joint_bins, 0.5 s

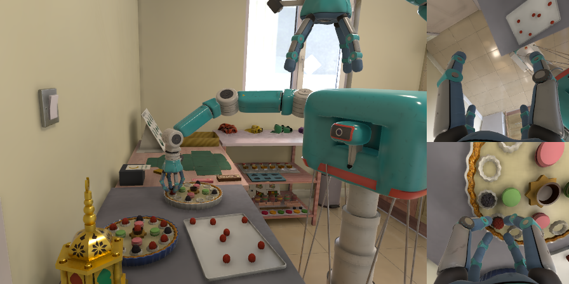R joints 76 62 -105 60 113 -59 -82, 534 -487 818, 0 0 -100, 2 100 0, 32, tips 0 -22 123, 22 0 123, 0 23 123, -22 0 123. L joints 124 43 -88 44 -62 115 -59, 523 220 1296, 0 0 -100, 0 -100 0, 126, tips 0 73 123, 73 0 123, 0 -73 123, -73 0 123. Torso joints 445. Base. Camera 952 605 1272, -47 -85 -21, -88 48 2

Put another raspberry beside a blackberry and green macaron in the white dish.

152 121 122 170 113 127 137 70 128 128 128 128 128 128 128 128 128 128 128 128 128 128 128 129 128 128 128 255 128 128 128 128 128 128 128 128 128 128 128 128 129 128 128 128
